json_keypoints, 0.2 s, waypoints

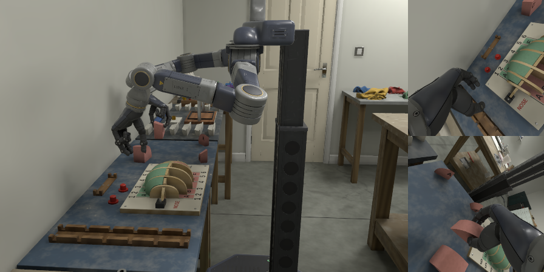R 457 -99 137, -2 25 -97, -100 -10 0, 34, tips 16 21 125, 24 71 125, 6 71 126, -10 41 57, -21 41 52. L 413 460 202, -24 8 -97, -91 33 26, 40, tips 15 -19 125, 24 -74 126, 6 -74 126, -10 -40 66, -21 -39 60. Base. Camera 101 1523 553, 9 -96 -27, -100 -9 -1
{"right": {"points": [459.7, -129.8, 253.2, 484.1, -96.7, 137.2, 430.1, -101.9, 137.1], "thumb": [15.5, 21.5, 124.5], "index": [24.0, 71.1, 125.5], "middle": [5.7, 70.6, 125.6], "ring": [-9.5, 41.0, 57.4], "little": [-21.4, 40.9, 51.9]}, "left": {"points": [441.8, 450.3, 317.7, 385.7, 470.2, 209.3, 440.0, 450.5, 194.1], "thumb": [15.2, -19.2, 124.5], "index": [23.8, -74.0, 125.7], "middle": [6.4, -73.8, 125.7], "ring": [-9.7, -40.0, 65.7], "little": [-21.5, -38.9, 59.5]}, "base": [0.0, 0.0, 0.000]}

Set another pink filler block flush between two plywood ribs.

{"right": {"points": [459.4, -129.9, 271.4, 476.0, -97.3, 155.4, 436.7, -101.1, 155.4], "thumb": [16.2, 33.6, 122.4], "index": [23.0, 65.7, 124.5], "middle": [6.0, 64.1, 123.4], "ring": [-10.1, 41.5, 56.8], "little": [-21.1, 40.9, 51.8]}, "left": {"points": [442.0, 450.0, 317.8, 386.0, 470.0, 209.4, 439.9, 450.4, 194.2], "thumb": [15.4, -18.8, 124.5], "index": [23.7, -74.0, 125.7], "middle": [6.4, -73.8, 125.6], "ring": [-9.8, -40.1, 64.9], "little": [-21.1, -39.1, 58.6]}, "base": [0.1, 0.4, 0.000]}
